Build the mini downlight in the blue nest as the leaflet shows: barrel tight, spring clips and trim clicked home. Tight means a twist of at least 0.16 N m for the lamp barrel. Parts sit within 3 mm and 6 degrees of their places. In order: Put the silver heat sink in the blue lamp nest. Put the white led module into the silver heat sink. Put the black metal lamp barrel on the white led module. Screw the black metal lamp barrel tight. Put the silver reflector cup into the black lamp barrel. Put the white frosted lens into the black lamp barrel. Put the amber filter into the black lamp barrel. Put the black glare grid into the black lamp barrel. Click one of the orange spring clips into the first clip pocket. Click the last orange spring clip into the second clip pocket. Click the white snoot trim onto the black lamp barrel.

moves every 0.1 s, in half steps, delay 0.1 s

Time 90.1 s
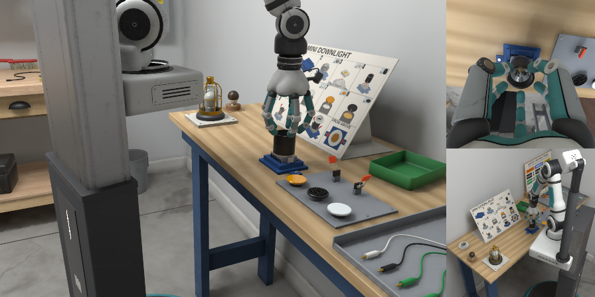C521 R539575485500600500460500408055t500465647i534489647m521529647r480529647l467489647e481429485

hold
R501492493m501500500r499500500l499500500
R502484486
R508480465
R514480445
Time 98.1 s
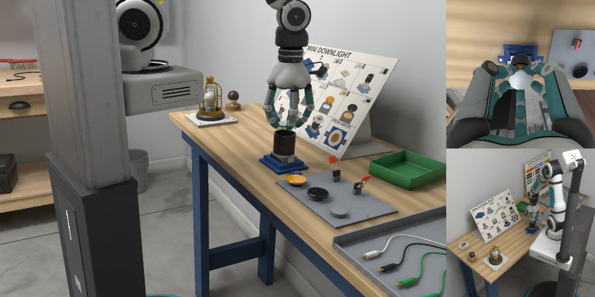C521 R539572485500600500450500413042t500472647i527491647m517524647r483524647l472491647e479428485

R499518498
hold
hold
hold
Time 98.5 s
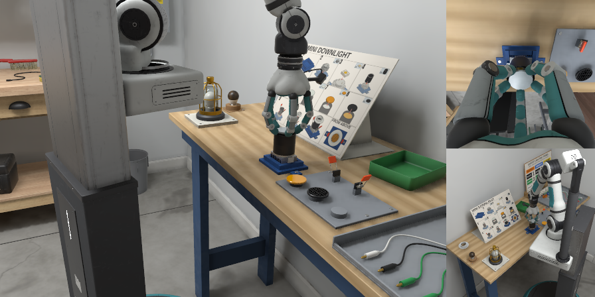C521 R539575485500600500450500413042t500472647i527491647m517524647r483524647l472491646e481429485

Rt500505498i495502498m497495498r504494497l505501498
Rt500502499i498501499m499498499r502498499l502500499
Rt500499500i501500500m500501500r500501500l499500500
hold
Rt500499500i501500500m501501500r499501500l499500500
Rt500499500i501499500
Rt500497500i504499500m502502500r498502500l497499500
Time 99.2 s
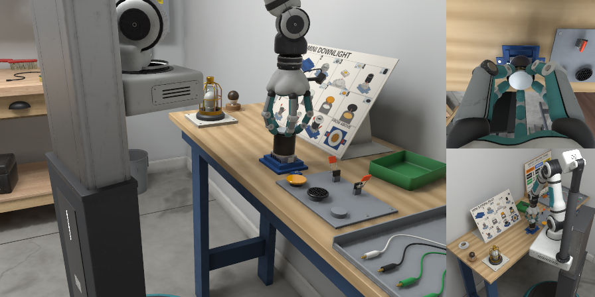C521 R539575485500600500450500413046t500470647i528491647m518525647r481526648l471491647e481429485

Rt500494500i506498500m503504500r497504500l495498500
Rm503503500r498503500
Rt500497499i503499500r499502499l498499500
Rr500500499
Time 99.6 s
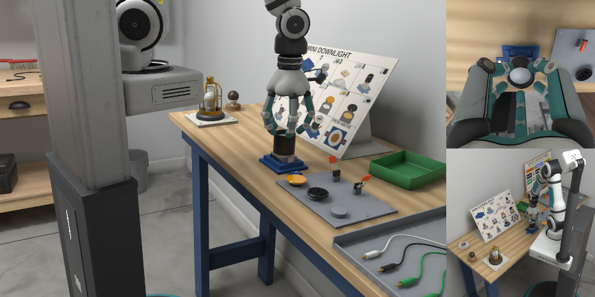C521 R539575485500600500450500413055t500465646i534489647m521529647r479528647l466489647e481429485

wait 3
R499492494r500501500
R501484482
R502480462
R505480438
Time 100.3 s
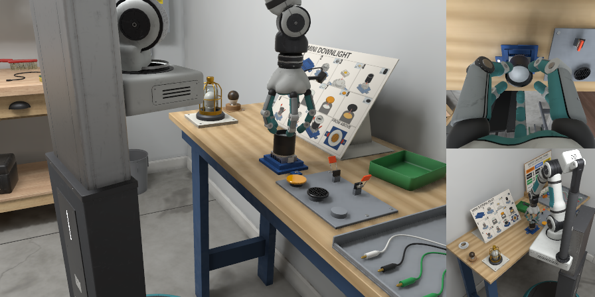C521 R540573483500600500451500413055t500465646i534489647m521529647r479529647l466489647e479428484

R509492414
R511506400
R510522403
R506534418
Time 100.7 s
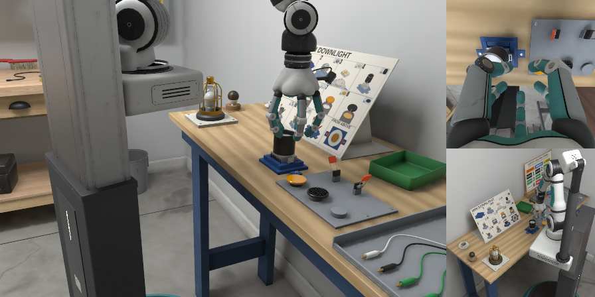C521 R542572464500600501450501413055t500465646i534489647m521529647r479529647l466489647e483429477

R501536445
R501528469
R499514487
hold
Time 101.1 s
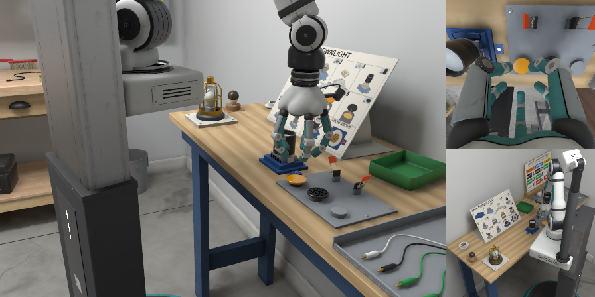C521 R542579453500600501450500413055t500465646i534489647m521529647r479529647l466489647e488432472

R498500501
hold
hold
hold
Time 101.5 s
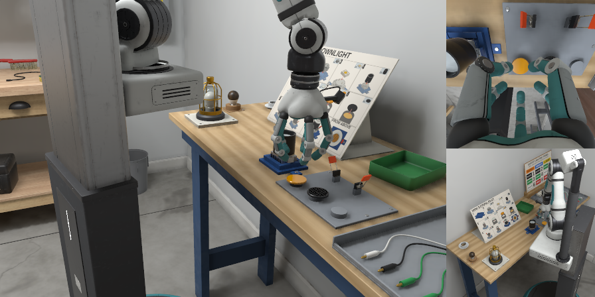C521 R542580453500600500450500413055t500465646i534489647m521529647r479529647l466489647e489433472

R498514501
R498530501
R498544501
R498550501
R498544501
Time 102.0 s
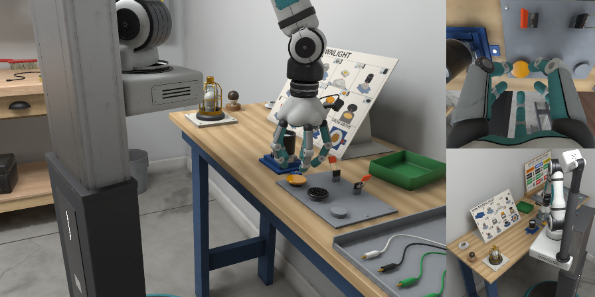C521 R542587453500600500450500413055t500465646i534489647m521529647r479529647l466489647e496437470

R498530501
R498520501
R498516501
R497510499
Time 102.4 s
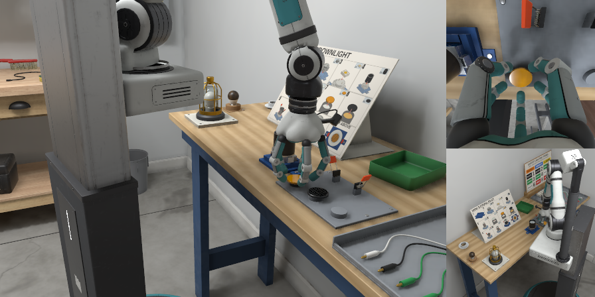C521 R542594454500600500450500413055t500465646i534489647m521529647r479529647l466489647e500440468

hold
hold
hold
hold
Rt500501501i497501500m498497500r501498500l502501500
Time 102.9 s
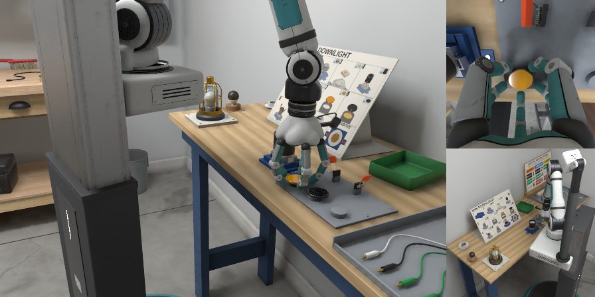C521 R542595453500600500450500413055t500465646i534489647m521529647r479529647l466489647e500440468

Rt500504501i494502500m496495500r503496500l505502500
Rt500505500r503496500
Rt500506500i494502500m496495500r503496500l505502500
Rt500506500i494502500m496495500r503495500l505501500
Rt500506500i497501500m498497500l501500500
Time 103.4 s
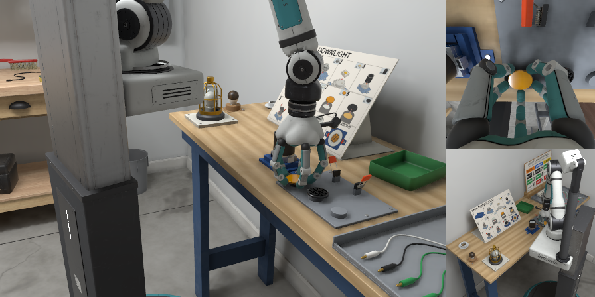C521 R542595453500600500450500413044t500470647i528491647m517524648r482525647l471491647e500440468

Rt500503499i496501498m497496498r502497499l504501499
Rt500505497i492503496m495492495r504494496l508503496
hold
Ri493502497m496493497
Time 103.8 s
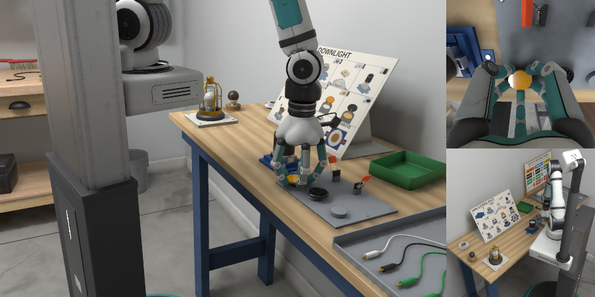C521 R542595453500600500450500413042t500471647i526491647m516523647r483524646l472491647e500440468

Rr504495498l507502497
R500498500
hold
R498496501
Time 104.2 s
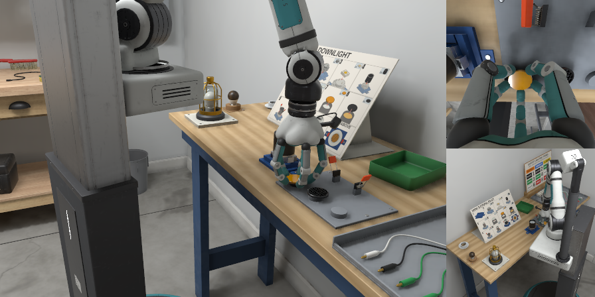C521 R542595453500600500450500413042t500471647i526491647m517523647r483524646l472491647e500440468

R498486501
R499472503
R500452509
R500436520500496500500
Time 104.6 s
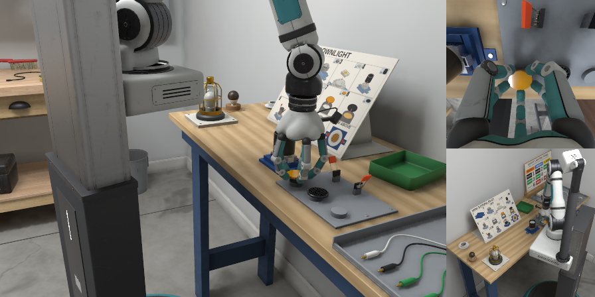C521 R542589454500600500450500413042t500471647i526491647m516523647r483524646l472491647e496437470

R501424541500492500500
R501422564500492500500
R496430581500490500500
R491444590501490502500
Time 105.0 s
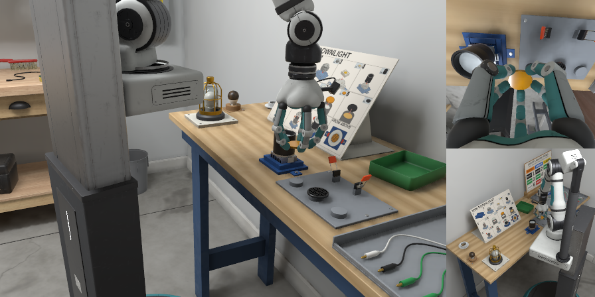C521 R542573467500600499456500410042t500471647i526491647m516523647r483524646l472491647e482429479

R487468587501494502500
R485490577503496501500
R488506556
R494512534
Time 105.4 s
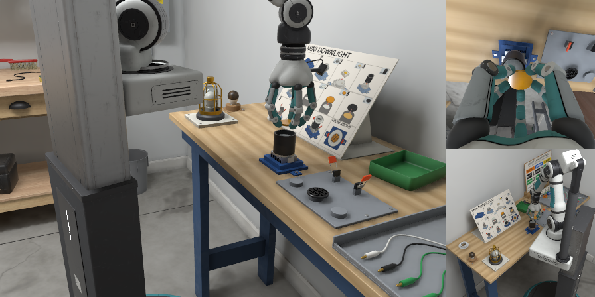C521 R540569483500600500459500409042t500471647i526491647m516523647r483524646l472491647e476427485

R498510514
hold
Rm495494497r503494498l507503498
hold
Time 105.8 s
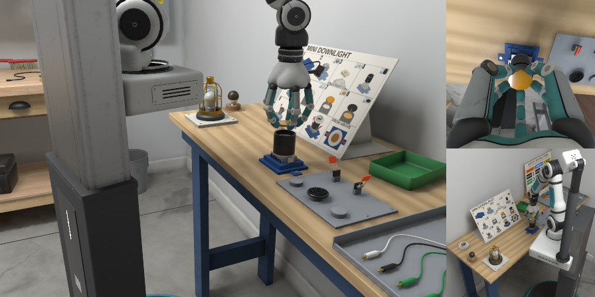C521 R540571485500600500459500409042t500471647i526491647m516523647r483524647l472491647e477427485

R497500499
R499508498
R498518496
R500520496
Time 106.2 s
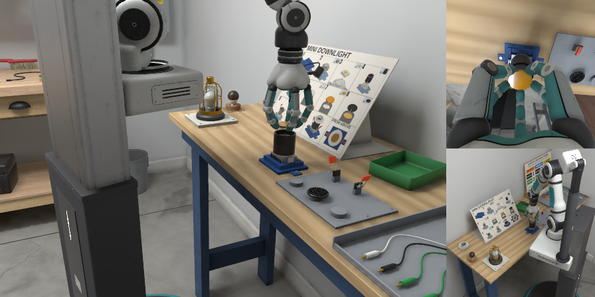C521 R539573485500600500459500409042t500471647i526491647m516523647r482524647l471491647e479428485

R499518498499500498500
hold
hold
hold
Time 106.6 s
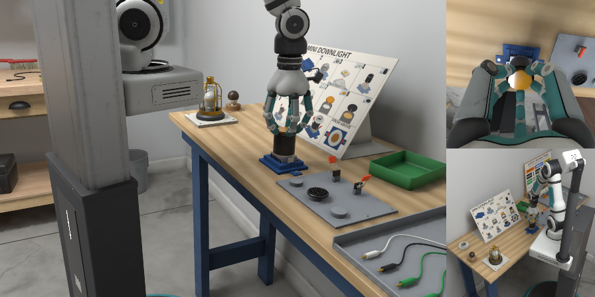C521 R539575485501600500459500409042t500471647i526491647m516523647r482524647l471491647e481428485

Rt500504499i495501498m497495498r503496498l506502498
Rt500501499i498500499m499498499r501499499l502501499
Rt500499500i501500500m500501500r500501500l499500500
hold
Rt500499500i501500500m501501500r499501500l499500500
Rt500499500m501501500
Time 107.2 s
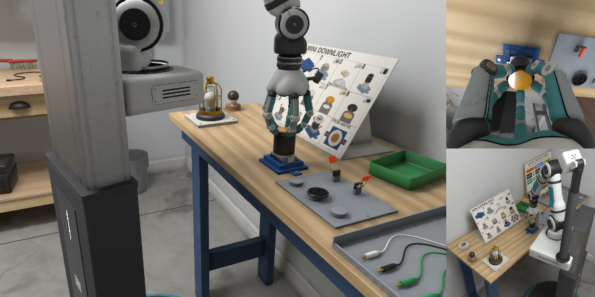C521 R539575485500600500459500409044t500470647i528491647m516524647r482525647l470491647e481428485

Rt500497500i503499500m502502500r498502500l497499500
Rt500496500i506498500m504505500r497504500l496499500
Ri505498500m503504500r498503500
Rl499499500
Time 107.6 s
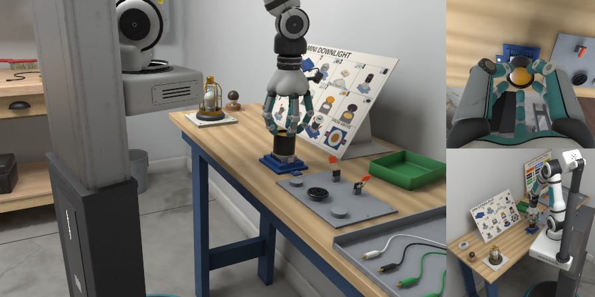C521 R539575485500600500459500409052t500466647i531490647m519527647r480528647l467490647e481428485

Rm501500500l500500499
hold
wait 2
R500494496500498500500t500499500i501500500m500501500l499499500
R501488488500494500500
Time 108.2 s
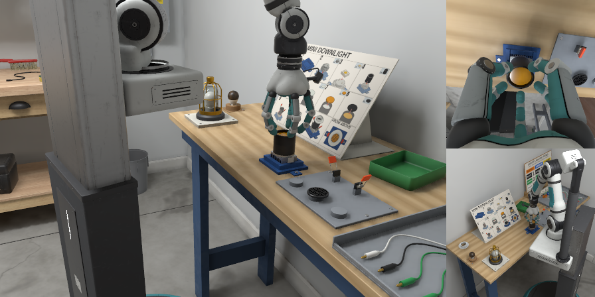C521 R539575485500600500460500408055t500465647i533489647m521528647r479529647l466489647e481428485

R506484471500486500500
R511482453500478500500
R517482433500470500500
R525486416500460500500
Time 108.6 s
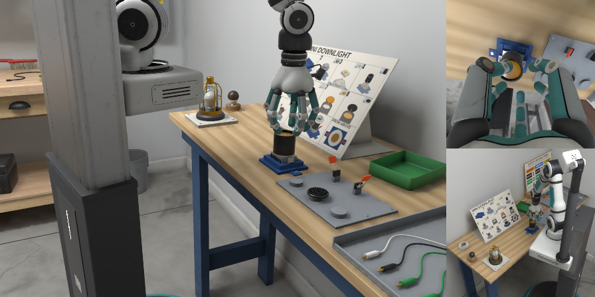C521 R542571475501600500475500403055t500464647i534489647m521529647r479529647l466489647e480428482

R531500404498450501500
R536516397498444501500
R531526395498446501500
R520530400500450500500
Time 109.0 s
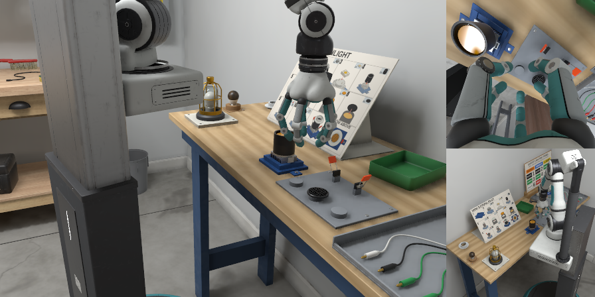C521 R549574454500600500513500401055t500464647i534489647m521529647r479529647l466489647e488432473

R511528414499458498500
R505522429497468499500
R500516452497478499500
R499510470497484499500
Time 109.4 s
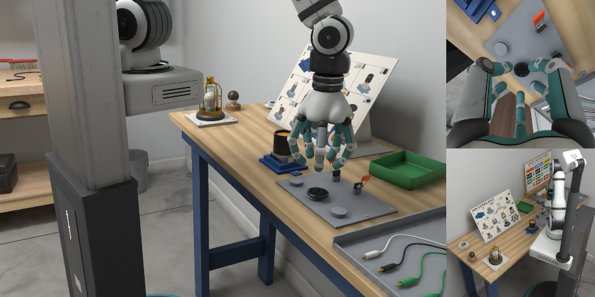C521 R551579438500600501538500407055t500464647i534489647m521529647r479529647l466489647e493436465

R500504485
R497500495500498500500
R498498501
hold
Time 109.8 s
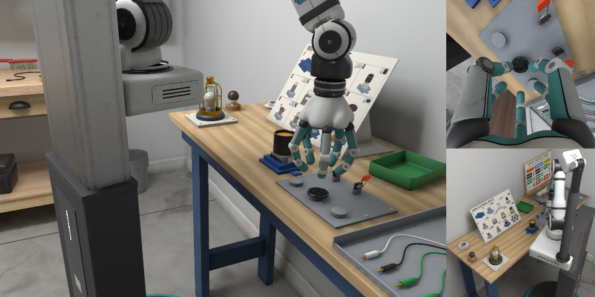C521 R551579436500600500541500409055t500464647i534489647m521529647r479529647l466489647e494437464

hold
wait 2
R497498503
hold
hold
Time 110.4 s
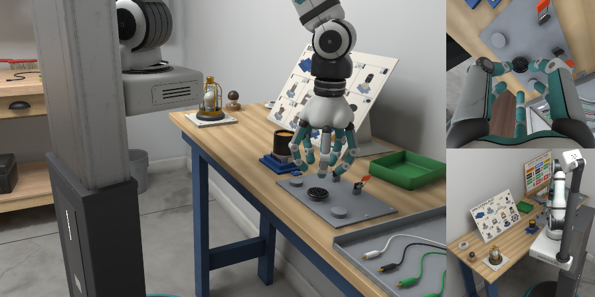C521 R551579436500600500541500409055t500464647i534489647m521529647r479529647l466489647e494437464

hold
R498514501
R498530501
R499546503
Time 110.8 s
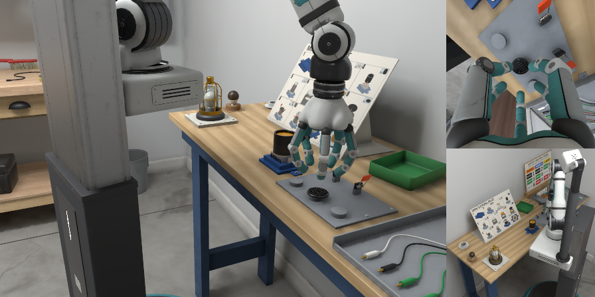C521 R551583436500600500541500409055t500464647i534489647m521529647r479529647l466489647e496438463

R500550504
R497544503
R498530501
R498522501
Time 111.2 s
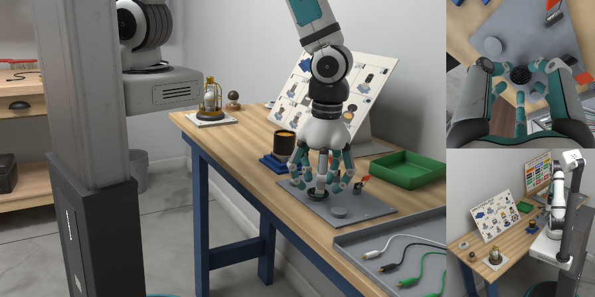C521 R551592437500600500541500409055t500464647i534489647m521529647r479529647l466489647e502443461

R498516501
R498508501
hold
hold
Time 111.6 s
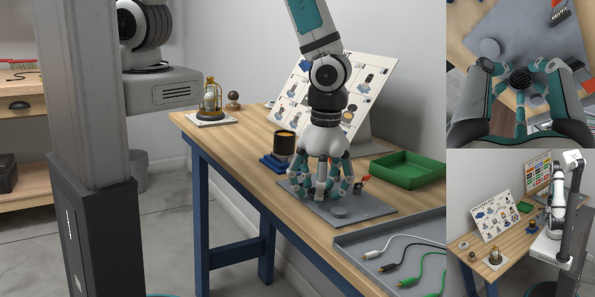C521 R551594437500600500541500409055t500464647i534489647m521529647r479529647l466489647e503445460

Rt500503500i497501500m498497500r501498500l502501500
Rt500506500i494502500m497494500r503496500l505502500
Rt500506500m497494500r503496500
Rt500506500i494502500m496494500r504496500l505502500
Rt500506500i494502500m496495500r504496500l505502500
Rt500501500i494502500m499499499r504495500l505502500
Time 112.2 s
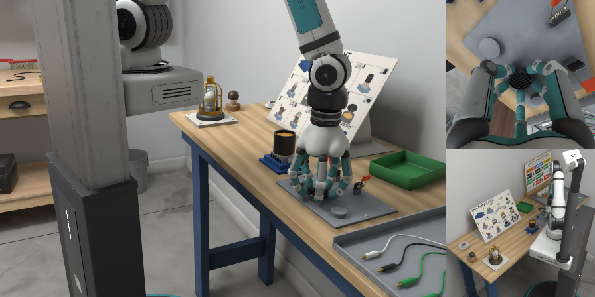C521 R551594437500600500541500409044t500471647i528491647m518524648r482525647l471491647e503444460

R498500501t500504498i496501498m497495497r502497498l503501499
Rt500507497i492502496m494492496r505493496l506502497
Rr504494496
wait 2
R498490501i493502497
R498480505
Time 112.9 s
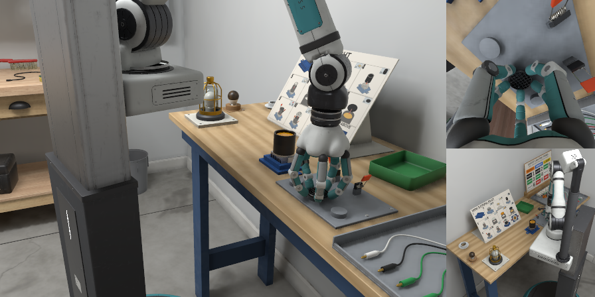C521 R551594437500600500541500409042t500472647i527491647m517523647r483524647l472491647e503444460

R496470520
R492464539
R488450560
R484438576
